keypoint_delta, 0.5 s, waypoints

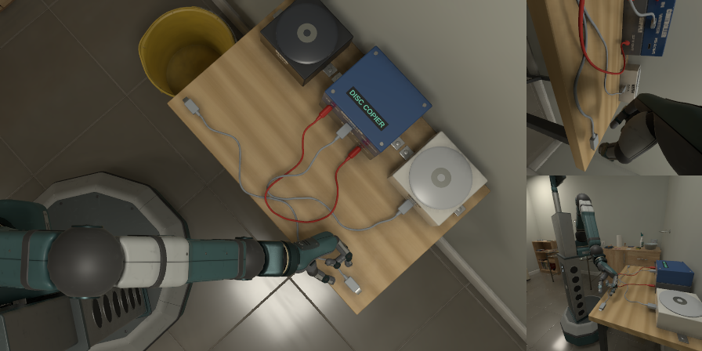R 157 1328 -61, 54 64 -55, 72 0 70, 18, tips 15 24 124, 16 70 126, 6 43 74. Base. Camera 1373, 1 100 10, 100 -1 0

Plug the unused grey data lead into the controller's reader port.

R526531480492500495500500499t500500500i500500500m500500499 B500500500
